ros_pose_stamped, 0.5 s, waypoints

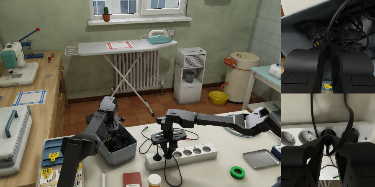R 393 -21 56, 0 -1 -100, 7 100 -1, 13. L 573 184 72, 8 -4 -100, -99 7 -9, 0. Camera -299 346 789, 83 -28 -48, -32 -95 1
right_pose: {position: {x: 0.3925, y: -0.0212, z: 0.0560}, orientation: {x: -0.037, y: -0.999, z: 0.006, w: 0.002}}
right_gripper: {position: 0.0128}
left_pose: {position: {x: 0.5733, y: 0.1836, z: 0.0717}, orientation: {x: -0.680, y: 0.731, z: -0.045, w: 0.016}}
left_gripper: {position: 0.0000}

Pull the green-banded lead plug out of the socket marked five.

right_pose: {position: {x: 0.3925, y: -0.0213, z: 0.0560}, orientation: {x: -0.037, y: -0.999, z: 0.006, w: 0.003}}
right_gripper: {position: 0.0028}
left_pose: {position: {x: 0.5722, y: 0.1996, z: 0.0537}, orientation: {x: -0.904, y: 0.427, z: -0.014, w: 0.000}}
